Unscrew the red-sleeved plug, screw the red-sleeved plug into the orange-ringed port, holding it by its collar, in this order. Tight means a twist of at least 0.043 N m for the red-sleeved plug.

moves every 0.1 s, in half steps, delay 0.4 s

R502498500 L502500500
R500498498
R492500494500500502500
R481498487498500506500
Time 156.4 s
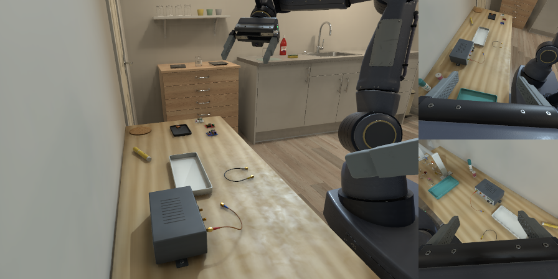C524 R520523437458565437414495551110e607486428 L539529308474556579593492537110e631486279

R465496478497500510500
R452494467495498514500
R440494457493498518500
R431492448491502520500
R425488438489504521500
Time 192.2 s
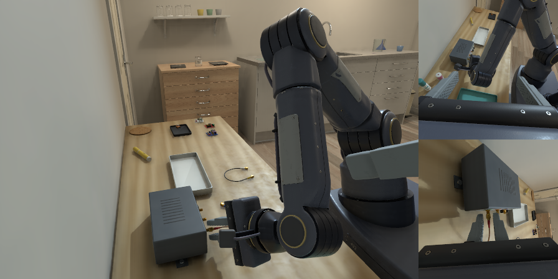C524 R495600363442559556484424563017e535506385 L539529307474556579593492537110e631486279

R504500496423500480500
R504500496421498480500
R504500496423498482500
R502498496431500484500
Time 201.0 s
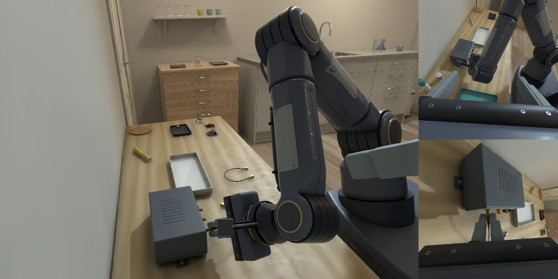C524 R495600363441551563487417554007e532513377 L539529308474556579593492537110e631486279

R502502500474500495500
R502502500455500488500
R502502500441500485500
R502502500433500484500
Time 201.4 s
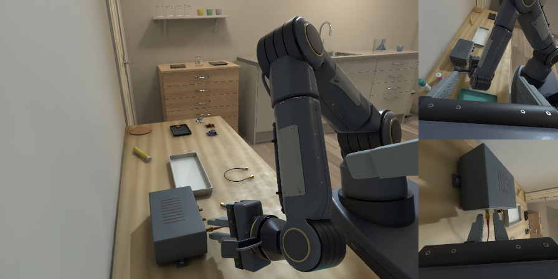C524 R495600363440545565488414549017e532513376 L539529308474556579593492537110e631486279

R502502498427500482500
R502502498423498482500
R502500496423498482500
R504500496423500480500
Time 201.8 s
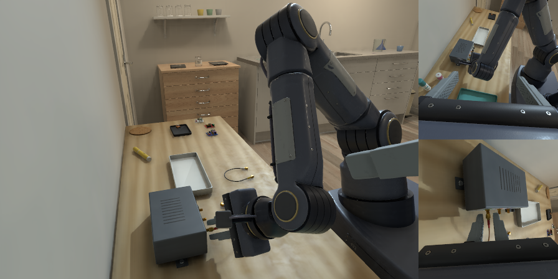C524 R495601363445570545481437575017e535504396 L539529308474556579593492537110e631486279

R504500496423500480500e541502602
R502498496427500482500
R502498496437498487500
R500498496445500489500
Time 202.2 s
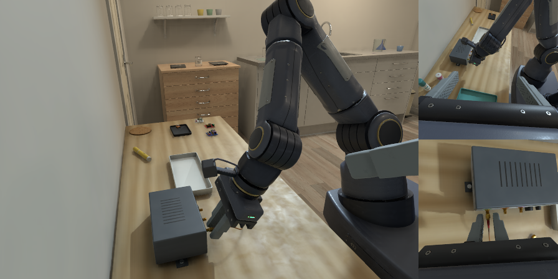C524 R496601362457590499476489596017e545498421 L539529308474556579593492537110e631486279

R502500496447500487500
R502500496443500485500
R500498498441500487500
R500496500441500487500
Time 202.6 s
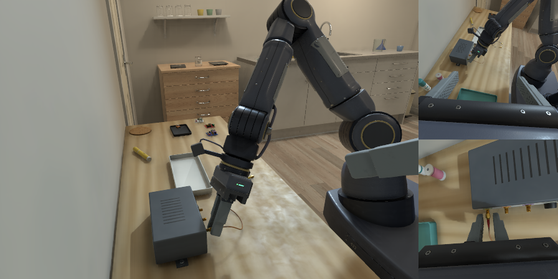C524 R496601361468583455477539589017e548505441 L539529308474556579593492537110e631486279

R502494500445500487483
R502496500464500492500
R502498498486500497500
hold
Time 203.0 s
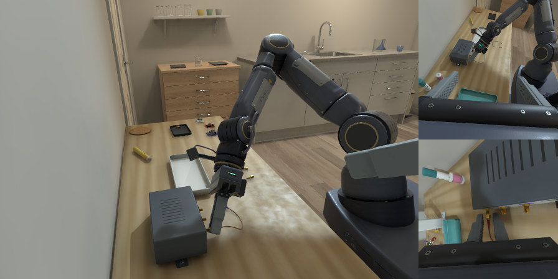C524 R496601360475561425484574566017e547538469 L539529308474556579593492537110e631486279

hold
hold
hold
R502502500516500505500
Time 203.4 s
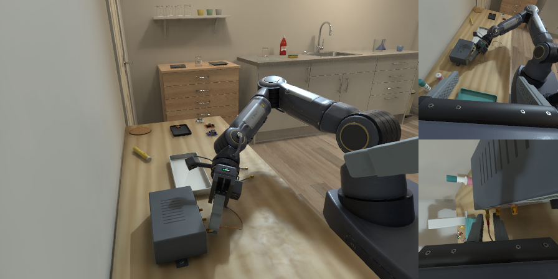C524 R496600360478545414488587548009e550555475 L539529308474556579593492537110e631486279

R502504500538500508500
R502506500553498511500
R504506500559498513500
R502506502559500513500
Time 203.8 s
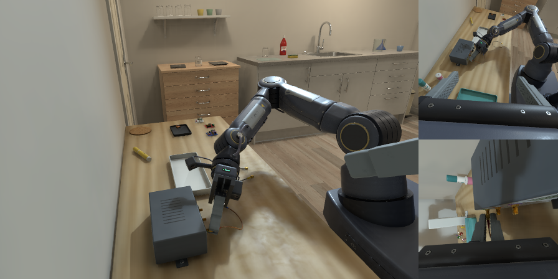C524 R496600360478546414488586549007e549551474 L539529308474556579593492537110e631486279

R502506502555500513500
R502504502552498511500
R502504502553498511500e503442400
R502504504559500513500
